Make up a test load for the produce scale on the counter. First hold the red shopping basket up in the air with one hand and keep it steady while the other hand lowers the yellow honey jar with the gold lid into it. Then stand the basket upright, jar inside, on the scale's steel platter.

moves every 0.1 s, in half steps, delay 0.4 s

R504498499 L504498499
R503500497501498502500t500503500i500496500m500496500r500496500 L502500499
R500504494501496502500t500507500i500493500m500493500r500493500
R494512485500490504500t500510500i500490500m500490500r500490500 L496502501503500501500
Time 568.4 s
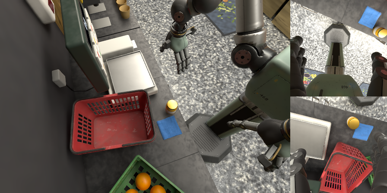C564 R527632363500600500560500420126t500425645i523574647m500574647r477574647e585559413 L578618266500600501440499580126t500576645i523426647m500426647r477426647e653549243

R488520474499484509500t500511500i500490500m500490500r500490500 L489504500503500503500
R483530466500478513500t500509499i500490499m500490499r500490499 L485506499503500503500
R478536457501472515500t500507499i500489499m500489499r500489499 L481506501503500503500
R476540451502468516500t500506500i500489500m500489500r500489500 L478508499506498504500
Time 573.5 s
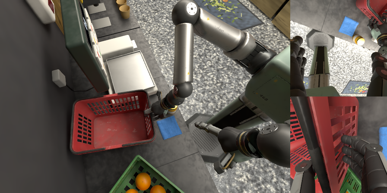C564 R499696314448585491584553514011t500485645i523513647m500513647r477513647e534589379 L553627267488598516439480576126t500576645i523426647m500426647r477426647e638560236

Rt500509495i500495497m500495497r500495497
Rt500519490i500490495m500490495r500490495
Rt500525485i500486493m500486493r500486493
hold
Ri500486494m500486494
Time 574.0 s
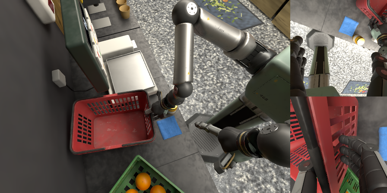C564 R499695314448585491584553514003t500488646i523509647m500509647r477509647e534589379 L553627267488598516439480576126t500576645i523426647m500426647r477426647e638560236

hold
hold
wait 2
R501494497
hold
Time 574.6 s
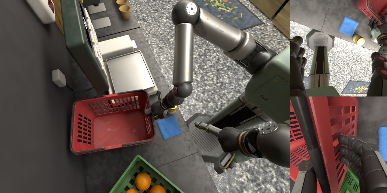C564 R499696314449585491584552514000t500491644i523508646m500508646r477508646e534589380 L553627267488598516439480576126t500576645i523426647m500426647r477426647e638560236

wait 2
R505488496500500504500 L503500501t500496500i500504500m500504500r500504500
R510478492498500507500 L500500500t500493500i500507500m500507500r500507500
R513464484498500511500 L496502500503500501500t500490500i500510500m500510500r500510500
R518452479499500515500 L494504500503500503500t500489500i500510500m500510500r500510500
R523442476498496518500e504486488 L491504499504498505500t500490500i500511500m500511500r500511500
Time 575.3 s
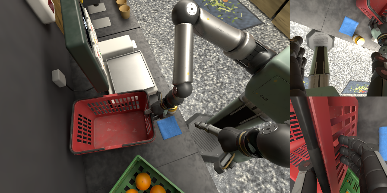C564 R499695314448585492584552514000t500491644i523508646m500508646r477508646e534589379 L553627267488598516439480576126t500576645i523426647m500426647r477426647e638560236

R525432480497494520500e503494503 L487504499t500492500i500511500m500511500r500511500
R523438494496490518500e508490516 L481506501503498503500t500494500i500511500m500511500r500511500
R517448505495484515500e515490535 L478510504504500505500t500494500i500511500m500511500r500511500
R505456513498480511500 L469512503507498506500t500494500i500511500m500511500r500511500
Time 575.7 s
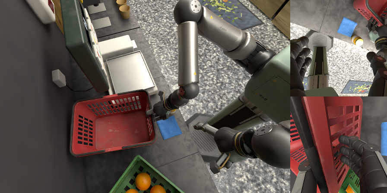C564 R501688311444583491582556514002t500490644i523509646m500509646r477509646e536585376 L550628268487598518439478576109t500564645i523438647m500438647r477438647e637561235

R491458521498480507500 L460518502509498507500t500493499i500511500m500511500r500511500
R481462530500478504500 L446522499512496508500t500492499i500511500m500511500r500511500
R477468541500474504500 L434528499513496512500t500491500i500510500m500510500r500510500
R480476550500470504500 L424532502514496514500t500490500i500505500m500505500r500505500
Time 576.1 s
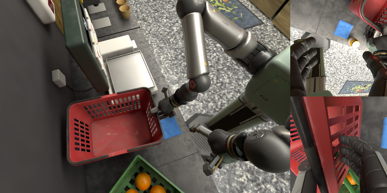C564 R505677310441579484577561520001t500490644i523509646m500509646r477509646e538583382 L545630268484597521439474575089t500557646i523451647m500451647r477451647e634563235

R489484555498468507500 L419534505516496513500t500490500i500504500m500504500r500504500
R499492554497468510500 L419532505516494513500t500490500
R505500547495470510500 L421530506514494514500t500495500i500501500m500501500r500501500
R515506539493476511500 L424528509511496513500t500495499i500505499m500505499r500505499
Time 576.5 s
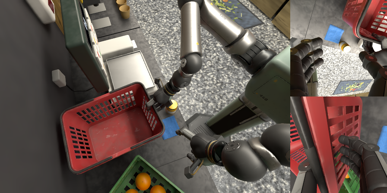C564 R500670317448581475574558535001t500490644i523509646m500509646r477509646e543589403 L531636268477593529439463570069t500549645i523463647m500463647r477463647e627570233

R521508535493482511500 L428524512506496511500t500499500i500501500m500501500r500501500
R524508530493488509500 L437514515502496506500t500496500
R522506526493494509500 L451506518501498504500t500493499i500502500m500502500r500502500
R520502518493496509500e529576515 L469502516t500499500i500499500m500499500r500499500
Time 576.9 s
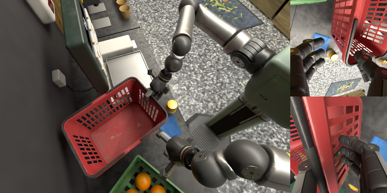C564 R499670329455581463564558551001t500490644i523509646m500509646r477509646e550611424 L512643269468587537441451563057t500540645i523465647m500465647r477465647e617582234

R514498510 L486498509499498503500t500499500
L499496503
R507492495493500509500
R505492496491500510500
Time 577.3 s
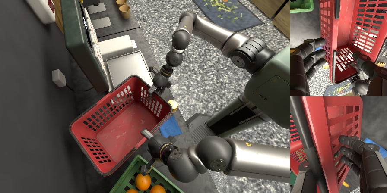C564 R502674335457580459558560555002t500490644i523509646m500509647r477509646e556634431 L497647273464585539441447561051t500536645i523467647m500467647r477467647e606591246

R504492499489500510500 L506500500
hold
R506492500491500510500
R506494498
